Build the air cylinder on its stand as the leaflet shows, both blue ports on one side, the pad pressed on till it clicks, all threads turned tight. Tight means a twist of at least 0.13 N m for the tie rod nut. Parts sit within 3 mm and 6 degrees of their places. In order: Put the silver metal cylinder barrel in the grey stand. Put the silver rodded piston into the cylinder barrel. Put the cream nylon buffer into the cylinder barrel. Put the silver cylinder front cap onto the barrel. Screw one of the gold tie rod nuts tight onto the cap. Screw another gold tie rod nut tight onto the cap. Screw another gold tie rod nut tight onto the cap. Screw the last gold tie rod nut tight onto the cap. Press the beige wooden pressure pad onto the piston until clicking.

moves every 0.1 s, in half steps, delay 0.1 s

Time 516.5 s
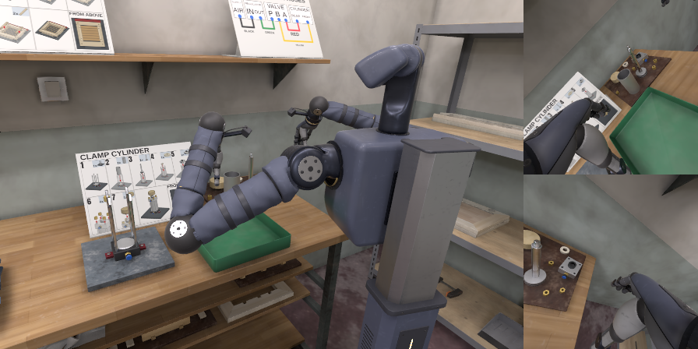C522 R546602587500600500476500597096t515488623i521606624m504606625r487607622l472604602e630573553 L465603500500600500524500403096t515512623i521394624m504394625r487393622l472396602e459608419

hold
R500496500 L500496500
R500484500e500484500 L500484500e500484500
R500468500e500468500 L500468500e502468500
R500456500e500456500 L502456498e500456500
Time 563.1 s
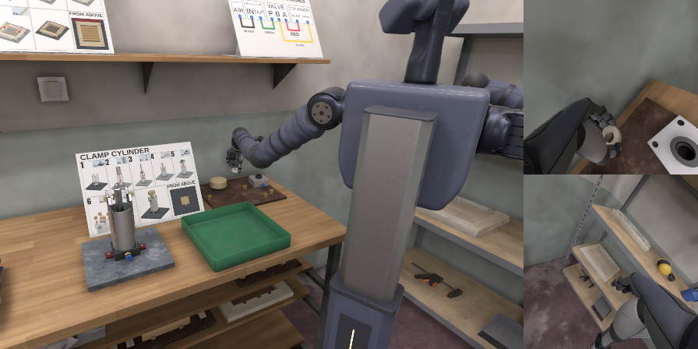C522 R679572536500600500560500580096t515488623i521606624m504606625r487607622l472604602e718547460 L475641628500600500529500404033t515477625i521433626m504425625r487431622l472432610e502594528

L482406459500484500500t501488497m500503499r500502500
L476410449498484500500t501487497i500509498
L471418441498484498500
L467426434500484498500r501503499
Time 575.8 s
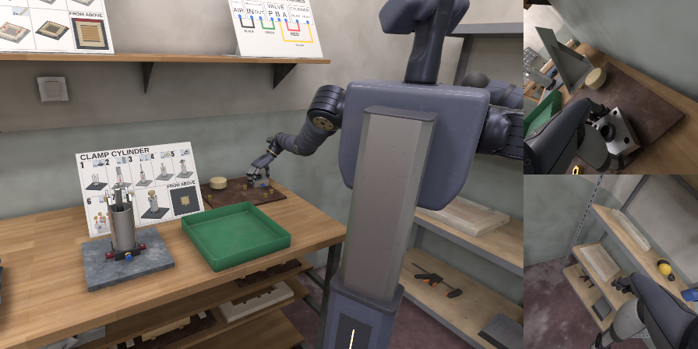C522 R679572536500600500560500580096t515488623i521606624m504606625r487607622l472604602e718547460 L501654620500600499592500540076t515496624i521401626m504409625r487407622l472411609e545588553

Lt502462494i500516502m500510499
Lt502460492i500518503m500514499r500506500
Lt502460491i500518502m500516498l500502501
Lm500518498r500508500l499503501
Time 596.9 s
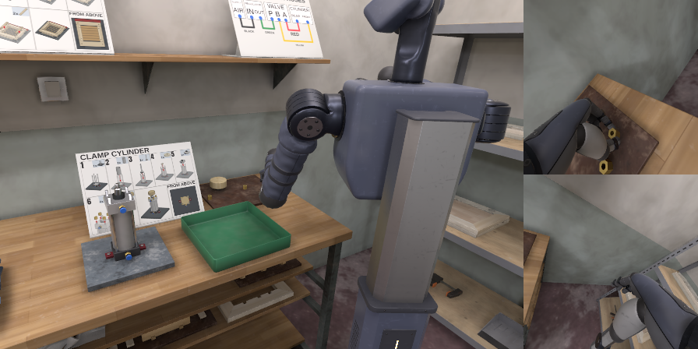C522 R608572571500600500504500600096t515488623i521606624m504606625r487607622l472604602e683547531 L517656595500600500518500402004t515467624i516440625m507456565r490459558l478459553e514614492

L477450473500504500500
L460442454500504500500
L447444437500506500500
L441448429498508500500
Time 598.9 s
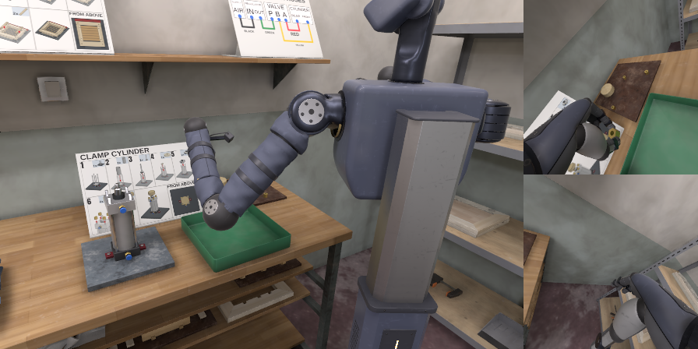C522 R608572571500600500504500600096t515488623i521606624m504606625r487607622l472604602e683547531 L455611521500600500494500400004t516467624i516440626m507455563r490458556l478458551e478602435

L434470423498508500500
L434472421498506500500
L432472421498506500500
L432472421498508500500e479464471
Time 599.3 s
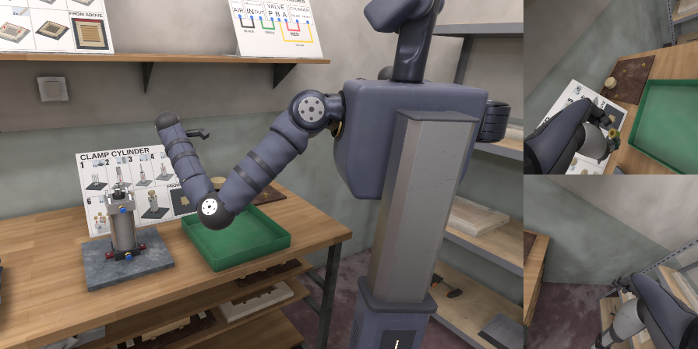C522 R608572571500600500504500600096t515488623i521606624m504606625r487607622l472604602e683547531 L440605504500600500488500401004t516467624i516440626m507455563r490458556l478458551e476597428

L434474421500508500500e476450459
L434474419500506500500e476440453
L434476421498506500500e480446467
L436482423498506502500
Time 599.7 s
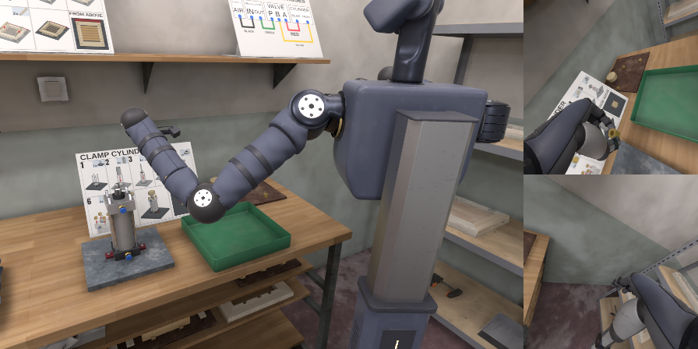C522 R608572571500600500504500600096t515488623i521606624m504606625r487607622l472604602e683547531 L425599486501600500482500402004t516467624i516440626m507455563r490458556l478458551e472587420

L441490431498506502500
L449498441498506500500
L460506454t503487497i502513496m500500499r500499500
L472514465500502500500
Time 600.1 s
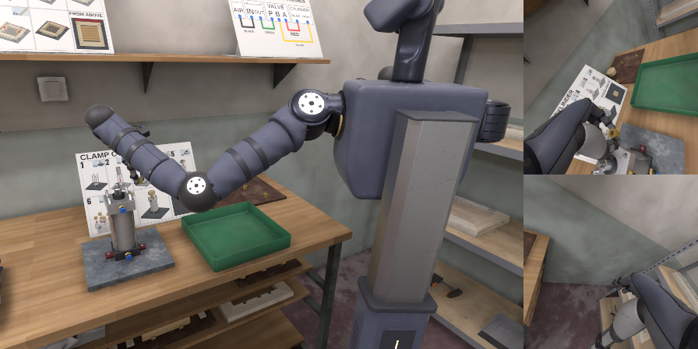C522 R608572571500600500504500600096t515488623i521606624m504606625r487607622l472604602e683547531 L412596471500600500478500403004t516467624i516440626m507455563r490458556l478458551e468579419

L483516479
L494516492
L500510500498500502500
hold
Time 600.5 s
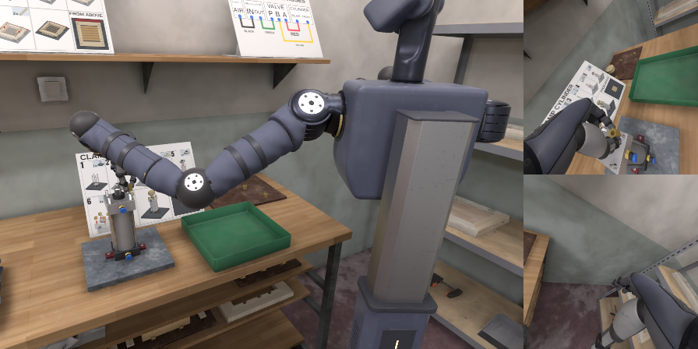C522 R608572571500600500504500600096t515488623i521606624m504606625r487607622l472604602e683547531 L408599465501600500477500403004t517466625i516440626m507455563r490457556l478458551e467578418

Lt500488496
hold
hold
L500506500
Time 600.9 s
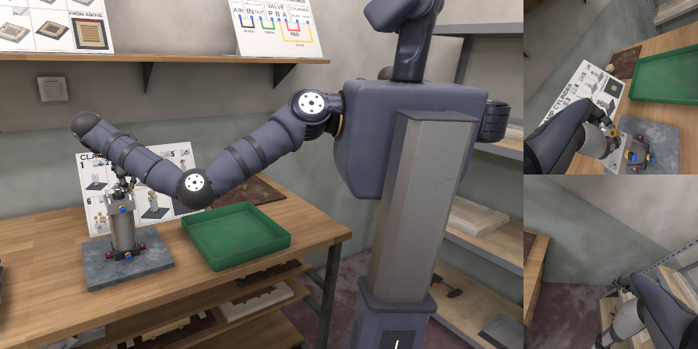C522 R608572571500600500504500600096t515488623i521606624m504606625r487607622l472604602e683547531 L408600466500600499477499403004t517467625i516440626m507455563r490457556l478458551e467579418

L500514500
L500518500
L500518500
L500516500
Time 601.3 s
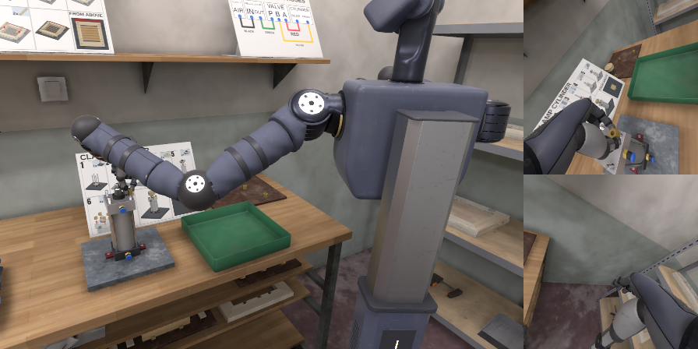C522 R608572571500600500504500600096t515488623i521606624m504606625r487607622l472604602e683547531 L408602466500600499477499403004t517467625i516440626m507455563r490457556l478458551e468579418

L500512500
L500506500
hold
hold
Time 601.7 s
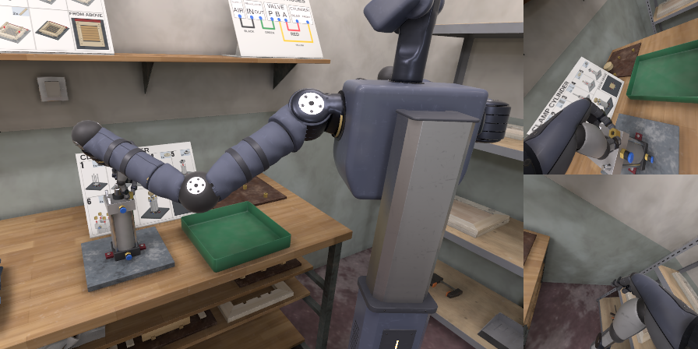C522 R608572571500600500504500600096t515488623i521606624m504606625r487607622l472604602e683547531 L408605466500600499477499403004t517466624i516440626m507455563r490457556l478458551e468580418

Lt500491497i501510496
L500498498t500497499i500504499
L498496490t500501500i500499500
L499496482t500502500i500498500
L509498476t500504500i500499499
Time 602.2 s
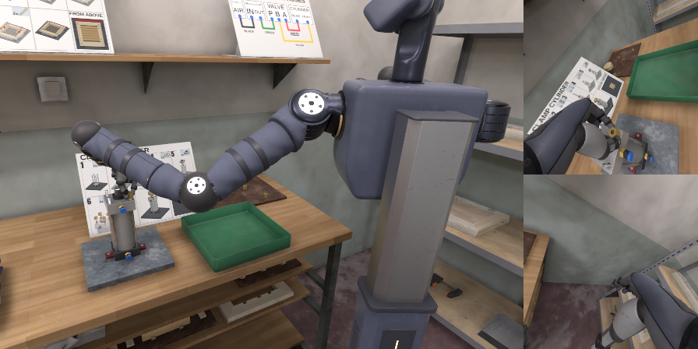C522 R608572571500600500504500600096t515488623i521606624m504606625r487607622l472604602e683547531 L408605465500600500476500403007t517467624i515435626m507455563r490457556l478458551e468580418

L519500471t500505500i500500499
L508500464t500505500i501502499m500501505r500500503l501502502
L488500463t499504500i501504498m500501506r500501504l500501503
L469500480i500506498m500500506r500502507l500501504
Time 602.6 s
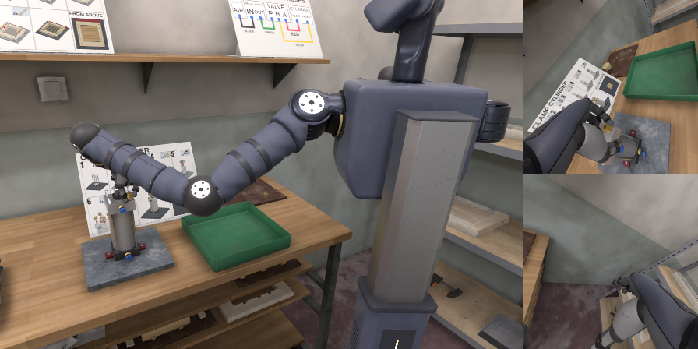C522 R608572571500600500504500600096t515488623i521606624m504606625r487607622l472604602e683547531 L410605459500600500476500403015t517472624i516428626m507456565r490457558l478459552e471581415

L460502504t499501500i499505498m500500506r500501504l500501503
L471502525m500500505r499499503l501502504
L490502538i499499500m500501504r500500502
L514498533i499496502m500500502r500500502l501501503
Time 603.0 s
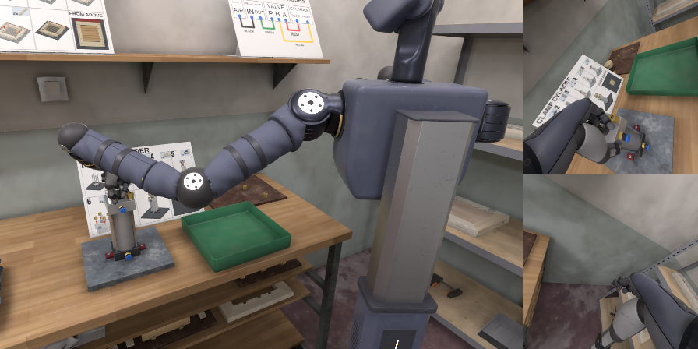C522 R607572571500600500504500600096t515488623i521606624m504606625r487607622l472604602e683547531 L403605460500600500477500403011t516474624i516439623m507456572r490458563l478461557e467578418

L535498520i499493502
L540500496i499494502r500501501
L533500474i500499500r500501501
L510500462
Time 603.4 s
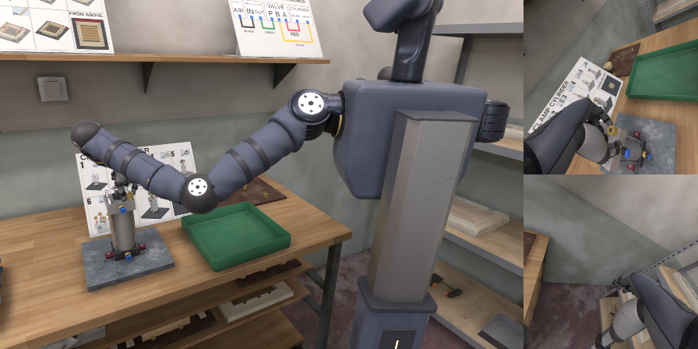C522 R608572571500600500504500600096t515488623i521606624m504606625r487607622l472604602e683547531 L409605463500600499477499403016t516474624i514428626m507456574r490459565l479462559e469581417

L488500463i500505499
L469502482i500505500r500500501
L460502504i499505499
L469502527i499501500
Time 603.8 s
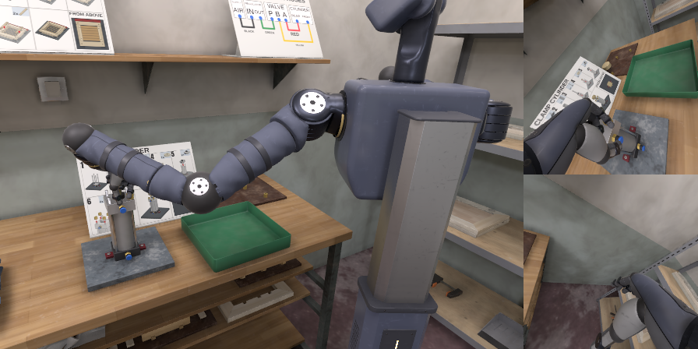C522 R608571570500600500504500600096t515488623i521606624m504606625r487607622l472604602e683547531 L407605457500600500476500403013t516474624i516435625m507456574r490460566l479461559e469580416

L488502537
L515498531i499496501
L535498518i499494501e517516487
L540498496i499495501e523516475
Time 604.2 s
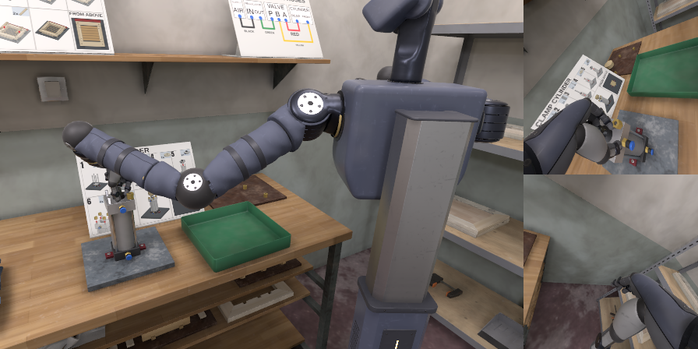C522 R607572571500600500504500600096t515488623i521606624m504606625r487607622l472604602e683547531 L405605463500600500477500403014t516474624i515434625m507456574r490460566l479461559e467578419

L533500474
L510500464
L486500465i501504499
L469502482i501506499
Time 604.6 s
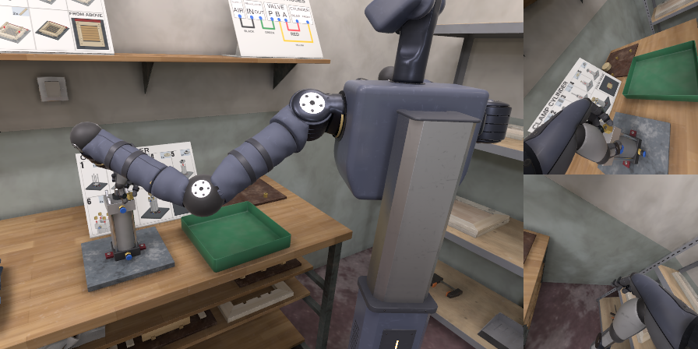C522 R608572571500600500504500600096t515488623i521606624m504606625r487607622l472604602e683547531 L410604459500600500476500403017t516474624i515427627m507456574r490460566l479461559e471581415

L458502502i499507498
L467502524
L488502537
L515500531i499497501
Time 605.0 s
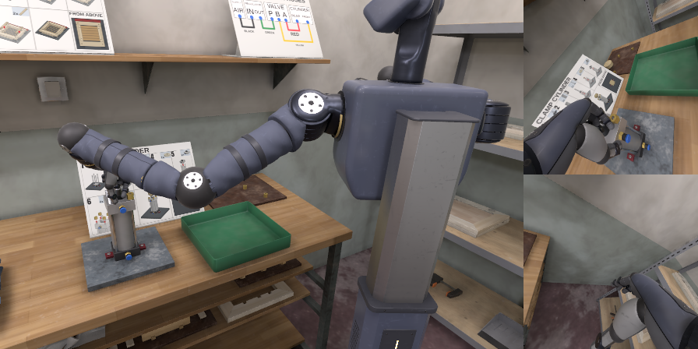C522 R607572570500600500504500600096t515488623i521606624m504606625r487607622l472604602e683547531 L403605460500600500477500403012t515474624i516438624m507456574r490460566l479461559e467577418

L535498518i499494502
L540498496i499495501
L533498474
L510500462
